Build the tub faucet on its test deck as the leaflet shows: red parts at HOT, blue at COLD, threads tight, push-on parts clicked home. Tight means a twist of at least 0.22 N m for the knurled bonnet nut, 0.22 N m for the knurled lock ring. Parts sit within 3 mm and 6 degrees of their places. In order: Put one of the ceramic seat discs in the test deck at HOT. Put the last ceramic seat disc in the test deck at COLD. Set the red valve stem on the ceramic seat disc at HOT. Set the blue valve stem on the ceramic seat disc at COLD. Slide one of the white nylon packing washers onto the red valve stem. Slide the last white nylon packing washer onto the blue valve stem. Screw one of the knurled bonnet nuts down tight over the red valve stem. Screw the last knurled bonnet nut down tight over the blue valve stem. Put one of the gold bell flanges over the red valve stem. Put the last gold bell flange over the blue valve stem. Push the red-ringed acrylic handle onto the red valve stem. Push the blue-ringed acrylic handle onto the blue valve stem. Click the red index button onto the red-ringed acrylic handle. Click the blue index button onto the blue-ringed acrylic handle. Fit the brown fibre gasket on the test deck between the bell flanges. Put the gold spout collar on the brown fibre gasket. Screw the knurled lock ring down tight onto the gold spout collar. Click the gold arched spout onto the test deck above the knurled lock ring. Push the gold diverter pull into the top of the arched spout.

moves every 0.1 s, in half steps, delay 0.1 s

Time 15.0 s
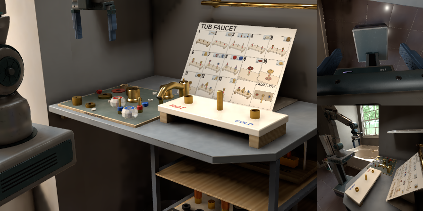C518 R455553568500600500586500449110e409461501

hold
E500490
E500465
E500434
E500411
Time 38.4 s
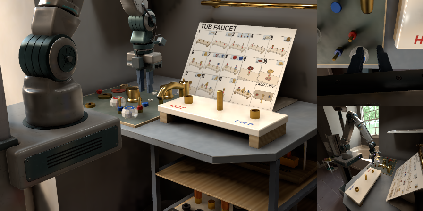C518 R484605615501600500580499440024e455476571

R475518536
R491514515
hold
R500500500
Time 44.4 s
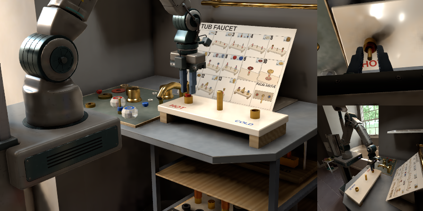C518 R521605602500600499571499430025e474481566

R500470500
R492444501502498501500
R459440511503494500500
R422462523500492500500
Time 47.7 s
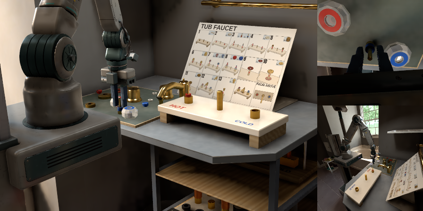C518 R464619619500600500585500448007e451482581

hold
hold
hold
R504472498
R511446493
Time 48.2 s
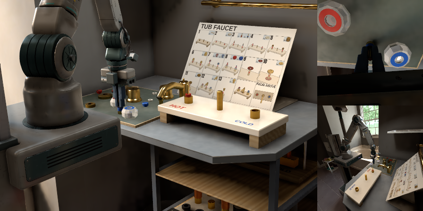C518 R464619619500600500585500448007e450481580

R534430479500502500500
R559436463500504500500
R582446453500506500500
R591456449500506500500
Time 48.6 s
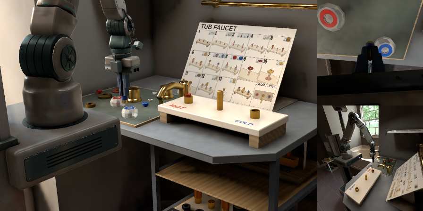C518 R472606614500600500584500446007e452473567

R592460447500506500500
R592462447500506500500
R593464446500506500500
R593468446500506500500
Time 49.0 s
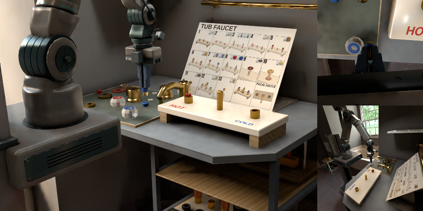C518 R491597603500600501582500442007e457470557

R595472447500506500500
R596476445498506499500
R597480444498506499500e528506486
R597486444500506500500e533510490
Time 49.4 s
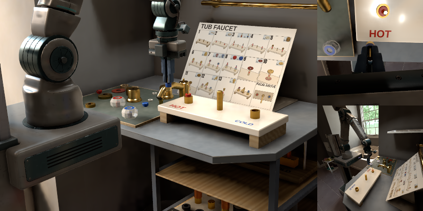C518 R510592591500600500579500439007e463471552

R597490444500506500500
R598494442500506500500
R598500442500506500500
R598504442501506498500
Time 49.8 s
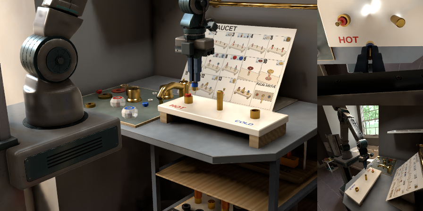C518 R530590579500600500577501436007e472474550

R597508444500506497500
R597508444498506499500
R593508446500506500500
R588510449501506498500
